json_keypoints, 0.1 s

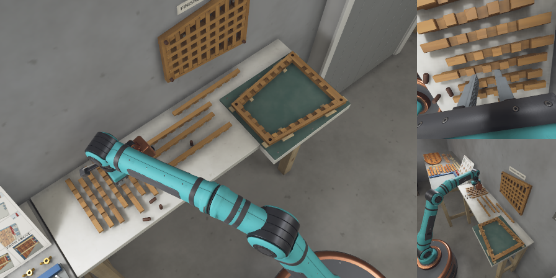R 890 277 70, 0 0 -100, 99 -12 0, 31. Camera 268 433 1419, 33 -32 -89, -70 -71 -1
{"arm": {"points": [889.7, 277.2, 189.9, 864.1, 280.4, 69.9, 914.9, 274.4, 69.8]}}

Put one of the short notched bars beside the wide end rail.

{"arm": {"points": [889.0, 275.7, 189.2, 863.5, 278.9, 69.3, 914.2, 272.9, 69.2]}}
